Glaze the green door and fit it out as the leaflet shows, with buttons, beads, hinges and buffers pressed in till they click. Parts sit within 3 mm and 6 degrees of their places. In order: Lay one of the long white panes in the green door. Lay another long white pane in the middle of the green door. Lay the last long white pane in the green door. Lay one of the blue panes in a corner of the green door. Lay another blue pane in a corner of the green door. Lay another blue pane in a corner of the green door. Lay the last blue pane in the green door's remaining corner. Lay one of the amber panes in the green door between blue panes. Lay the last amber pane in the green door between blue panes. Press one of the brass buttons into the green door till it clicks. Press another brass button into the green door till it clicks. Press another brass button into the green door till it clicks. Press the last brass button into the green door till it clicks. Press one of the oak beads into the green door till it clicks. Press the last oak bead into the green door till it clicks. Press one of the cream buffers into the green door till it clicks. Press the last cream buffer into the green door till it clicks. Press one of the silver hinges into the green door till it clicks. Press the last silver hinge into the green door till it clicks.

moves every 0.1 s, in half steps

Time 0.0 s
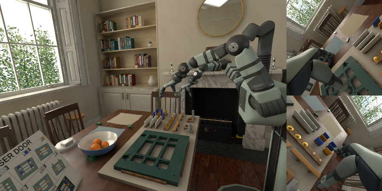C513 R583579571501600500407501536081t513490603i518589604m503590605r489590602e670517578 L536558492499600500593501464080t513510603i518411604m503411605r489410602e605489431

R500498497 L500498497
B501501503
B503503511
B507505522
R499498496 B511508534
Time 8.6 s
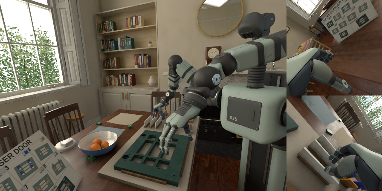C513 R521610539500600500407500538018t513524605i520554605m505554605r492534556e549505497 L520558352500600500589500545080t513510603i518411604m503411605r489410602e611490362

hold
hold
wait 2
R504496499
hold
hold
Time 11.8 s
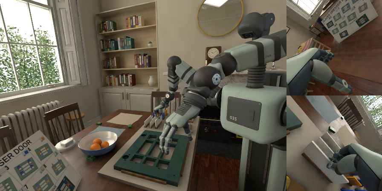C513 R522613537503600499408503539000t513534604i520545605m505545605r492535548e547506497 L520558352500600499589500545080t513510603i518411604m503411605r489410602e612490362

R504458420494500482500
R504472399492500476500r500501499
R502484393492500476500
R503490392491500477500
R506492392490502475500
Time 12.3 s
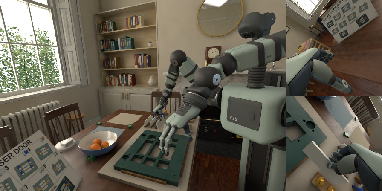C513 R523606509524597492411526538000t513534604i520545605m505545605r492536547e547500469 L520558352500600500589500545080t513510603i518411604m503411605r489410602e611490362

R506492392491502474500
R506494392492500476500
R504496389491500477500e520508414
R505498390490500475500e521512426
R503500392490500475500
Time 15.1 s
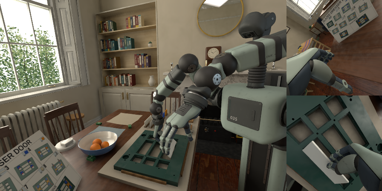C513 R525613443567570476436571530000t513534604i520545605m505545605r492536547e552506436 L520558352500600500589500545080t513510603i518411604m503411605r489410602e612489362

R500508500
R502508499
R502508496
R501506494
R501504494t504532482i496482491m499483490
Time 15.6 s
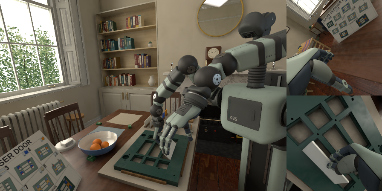C513 R524616442566571476435570529000t513534604i520545605m505545605r492536547e551508435 L520558352500600500589500545080t513510603i518411604m503411605r489410602e612489362

R502506499494500502500t501512495i499494497m500494497
R504508502489500505500t500499500i500501500m501500500
R505506504m500501500
R506502501i500501500
Rt500500499i500501500m499501500
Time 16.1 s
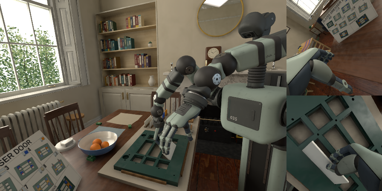C513 R524617443564571472433570526003t513532604i520547606m505547606r492536547e549508437 L520558352500600500589501545080t513510603i518411604m503411605r489410602e612489362

R503498500t500498500i500503500m500503500
R501490502t500494500i500506500m500506500r500499502
R497482502501500504500m500506499r500499504
R494492505505500511500i500503500m500503500r500500505
R489510505508500519500r500499505e512502482
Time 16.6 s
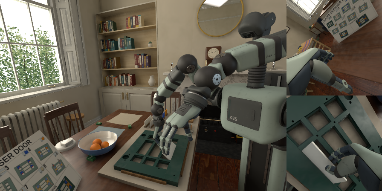C513 R523616443562574474431567527014t513526604i520553606m505553605r492535550e551507436 L520558352500600500589500545080t513510603i518411604m503411605r489410602e612489362

R485520506512502523500t500500501i500499500m500499500r500499504e508504487
R483520507513502525500r500499503e507500490
R497512502511500522500e513498488
R515504497507500517500r500500501e521494485
R518498494e517492493
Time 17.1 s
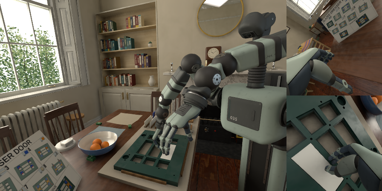C513 R521620444546587481420550533014t513526605i520553606m505553605r492534555e555506432 L520558352500600500589500545080t513510603i518411604m503411605r489410602e612489362

R512498496e505492504
R498496501502500503500e498492511
R489492505504500505500e498492511
hold
hold
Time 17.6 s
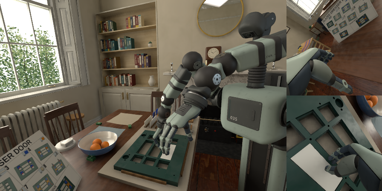C513 R521619444543588483419547535014t513526605i520553606m505553605r492534555e556504434 L520558352500600500589500545080t513510603i518411604m503411605r489410602e612489362

hold
R501482512501500504500t500498500i500502500m500502500e506484518
R499466530502500506500e511468536
R496464562503500508500e505470545
R492474592504500512500
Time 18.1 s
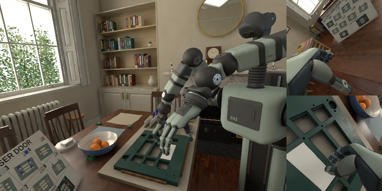C513 R520614451540590484417543535017t513525605i520554606m505554605r492534555e558499440 L520558352500600500589500545080t513510603i518411604m503411605r489410602e612489362

R492482605505500514500
R491484607505500514500e484492543
R492484609507500513500e482494547
R492484609507502513500e482494560
R492486609506502515500e481494570
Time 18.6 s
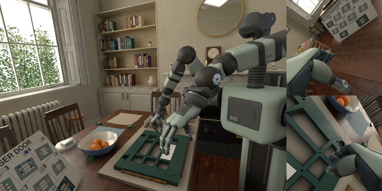C513 R517610479529595488413532537017t513524605i520554606m505554605r492534555e554496455 L520558352500600500589500545080t513510603i518411604m503411605r489410602e612489362

R493488606506500515500
R493492606505500514500
R493492606507500513500
R491494607508500514500
R492496609508500514500
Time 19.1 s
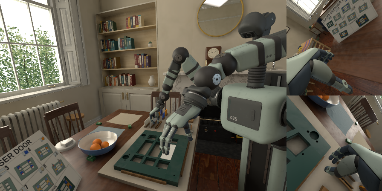C513 R515609508517598493409518538017t513524605i520554606m505554605r492534555e552496476 L520558352500600500589500545080t513510603i518411604m503411605r489410602e611489362

R493496606505500514500
R494498605505500514500e495524572
R493502603506500515500e490532564
R494508598507500513500e479540552
R495514575505500511500e480540544
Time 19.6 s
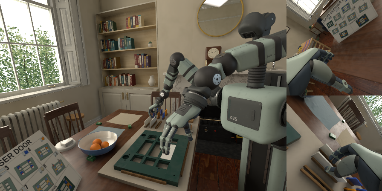C513 R512609533506600497408506539017t513524605i520554606m505554605r492534555e550503495 L520558352500600500589501545080t513510603i518411604m503411605r489410602e611490362

R499518550503500508500
R500510524
hold
hold
hold
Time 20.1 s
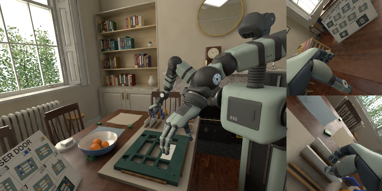C513 R512612543502600499408502539017t513524605i520554606m505554605r492534555e549507500 L520558352500600500589500545080t513510603i518411604m503411605r489410602e612490362

hold
hold
R504510499501500502500
R504520499
R503522498
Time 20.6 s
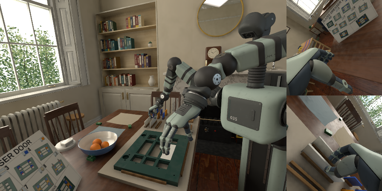C513 R512615543501600500408501539017t513524605i520554606m505554605r492534555e548508501 L520558352500600500589500545080t513510603i518411604m503411605r489410602e611490362

R502520499t500504500i500497500m500498500
R503514500t500507500i500494500m500495500
R503506500t500507500i500494500
Rt500507500i500494500m500495500
Rt500507500i500494500m500495500
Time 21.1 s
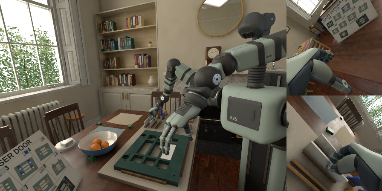C513 R512618543501600500408501539004t513532605i520548606m505549605r492534555e547511503 L520558352500600500589500545080t513510603i518411604m503411605r489410602e611490362

Rt500506499i500493499m500495500
Rt500502499i499498499m500495500
R502500499t502521492i497490496m500493496r500500499
Rt505537479i495483492m499486491r500500497
Rt508547465i494476486m498480485
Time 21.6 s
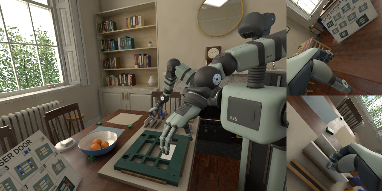C513 R512618543501600500408501539000t513535605i521546606m505546605r492534553e547511503 L520558352500600500589500545080t513510603i518411604m503411605r489410602e611490362

Rt508545466
Rt508544467m498479486r500500498
Rr500500498
R503496498r500500498
hold
Rr500500498
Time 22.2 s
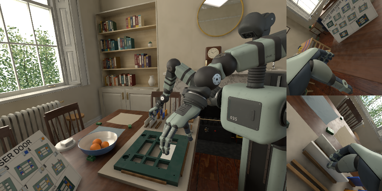C513 R512618542501600500408501539000t513535605i520546606m505546605r492534549e547511503 L520558352500600500589500545080t513510603i518411604m503411605r489410602e611490362

hold
hold
R503476498500500497500r500501498
R503454490499500496500
R501450460497500490500
R500458424494500482500
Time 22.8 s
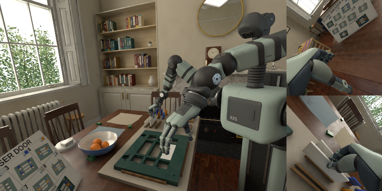C513 R512610537507600498408507539000t513535605i520546606m505546605r492535547e548505496 L520558352500600499589501545080t513510603i518411604m503411605r489410602e612490362

R496472402494500477500r500501500
R496484395492502476500
R497490394491502474500
R498490395491500474500
R498492395492500476500
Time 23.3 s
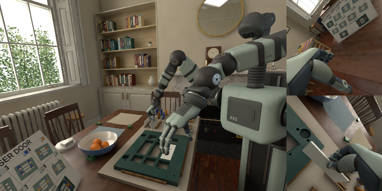C513 R511606509529595491413530538000t513535605i520546606m505546605r492536547e547499473 L520558352500600500589500545080t513510603i518411604m503411605r489410602e611490362

R497494394491500477500
R496496392491500477500
R496498392491500474500
R496500392491502474500
R496502395492502476500
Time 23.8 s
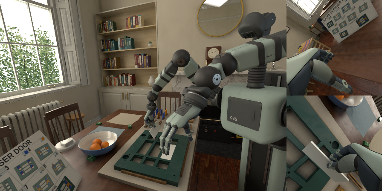C513 R509606481549586484422552536000t513535605i520546606m505546605r492536547e549500457 L520558352500600500589500545080t513510603i518411604m503411605r489410602e612490362

R497504394492500476500
R498506395491500477500
R498510398491500477500
R497516404491500477500
R498520425493502480500
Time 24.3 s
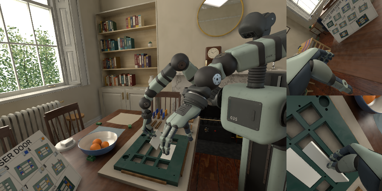C513 R508609454566572478435569532000t513535605i520546606m505546605r492536547e545505451 L520558352500600500589501545080t513510603i518411604m503411605r489410602e612489362

R499520451496502488500
R502512476498500494500
hold
R503498500498500501500
hold
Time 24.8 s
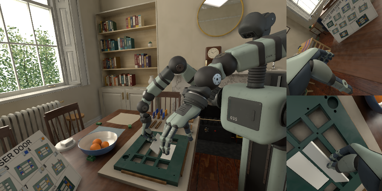C513 R508611450569569477438572531000t513535605i520546606m505546605r492536547e542508451 L520558352500600500589501545080t513510603i518411604m503411605r489410602e612489362

hold
R501510502498502501500
R502520503497506500500
R503520500
R500512497
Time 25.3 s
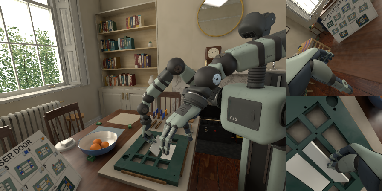C513 R508615450568568474439573531000t513535605i520546606m505546605r492536547e541510452 L520558352500600500589500545080t513510603i518411604m503411605r489410602e612489362

R501506494
R501502494498500501500t505536479i495481491m499484490
R503504498495500504500t501513495i498493498m500494497
R504508502491500504500t500499500i500501500m501500500
R505506504492500503500m500501500
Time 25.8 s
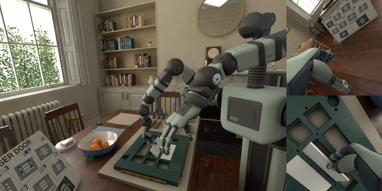C513 R508617450567568471438573528002t512533605i520547606m506547605r492536547e539510453 L520558352500600500589501545080t513510603i518411604m503411605r489410602e612489362

R507502503
Rt500500499i500501500m499501500
R502496499t500498499i500503499m500503499
R498488501500500503500t500493499i500506499m500507499r500499502e503500493
R497484502502500506500t500493500i499507499m500507500r500499504e507494490
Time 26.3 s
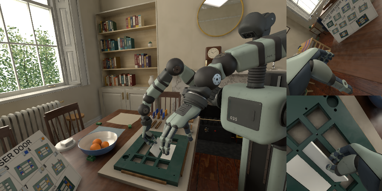C513 R508616450566569470437572528011t512529604i520552605m505553605r492535548e540510453 L520558352500600500589500545080t513510603i518411604m503411605r489410602e612489362

R494494502507498513500t500495500i499503500m500504500r500499504e510494480
R491508504511498522500t500499500m500500501r500499505
R485518506513498528500m500499500r500499504
R485520506513498528500r500499504
R497514500510498525500i500498500m500499500
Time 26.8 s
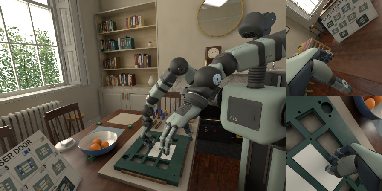C513 R504619451553582478425557533015t512526604i520554605m505554605r492534554e543510446 L520558352500600500589500545080t513510603i518411604m503411605r489410602e612489362

R514504495508498519500m500498500
R518498494
R512496496
R500494500501500504500
R491492504502500506500
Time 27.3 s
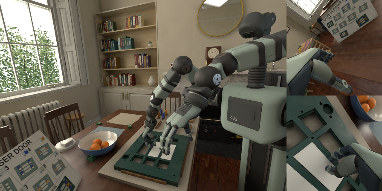C513 R506620451545587482419548534013t512526604i520552605m505552605r492533556e546508441 L520558352500600500589501545080t513510603i518411604m503411605r489410602e612489362

hold
R498496501501500502500
R501498502
hold
hold
hold
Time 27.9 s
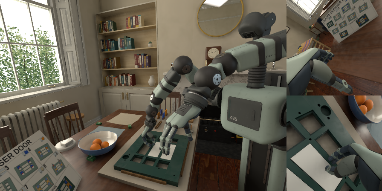C513 R504619451543588483419547535013t512526604i520552605m505552605r492533556e547508441 L520558352500600500589500545080t513510603i518411604m503411605r489410602e612489362

R503482510501500502500t500498500i500503500m500502500
R503466528502500506500
R500464559503498510500t500498500
R499474587504500512500
R496480601507500513500
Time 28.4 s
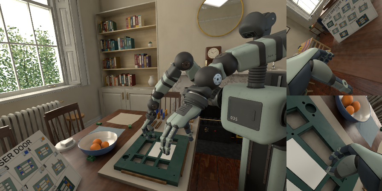C513 R504613465537592485415540536017t512524604i520555605m505554605r492533556e549504446 L520558352500600500589501545080t513510603i518411604m503411605r489410602e612489362

R497484606507500513500e489494540
R499486604505500514500e487496547
R499484604505500514500e485496555
R499486604505500514500
R499488604505500514500
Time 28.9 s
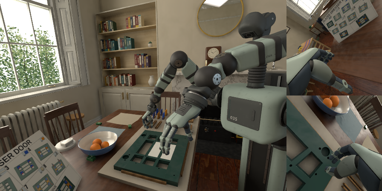C513 R503610493526596490411528537018t512524604i520555605m505554605r492533556e546501459 L520558352500600500589501545080t513510603i518411604m503411605r489410602e612489362

R499490604508500514500
R499492604508500514500
R499494604505500514500
R499496604505500514500
R500498606506500515500
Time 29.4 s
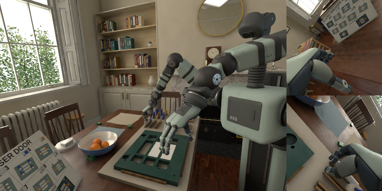C513 R502609521514599495409515538018t512524604i520555605m505554605r492533556e544503479 L520558352500600500589500545080t513510603i518411604m503411605r489410602e611489362

R499498604508500514500
R501502600507500513500
R501506593505500514500
R501514573504500512500
R501518549503500508500
